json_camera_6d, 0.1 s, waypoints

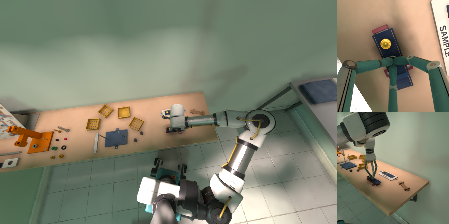R 51 128 939, 0 43 90, 69 -66 32, 3, tips 0 -6 200, 7 4 200, -8 5 199. Base. Camera 953, 0 -43 -90
{"arm": {"position": [0.051, 0.128, 0.939], "rotation": [-0.728, -0.617, 0.299, 0.686, -0.656, 0.315], "gripper": 0.003, "thumb": [0.000, -0.006, 0.200], "index": [0.007, 0.004, 0.200], "middle": [-0.008, 0.005, 0.199]}, "base": [0.000, 0.000, 0.000]}

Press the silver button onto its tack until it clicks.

{"arm": {"position": [0.051, 0.129, 0.941], "rotation": [-0.729, -0.618, 0.295, 0.685, -0.657, 0.316], "gripper": 0.001, "thumb": [0.000, -0.003, 0.199], "index": [0.003, 0.001, 0.200], "middle": [-0.005, 0.002, 0.199]}, "base": [0.000, 0.000, 0.000]}
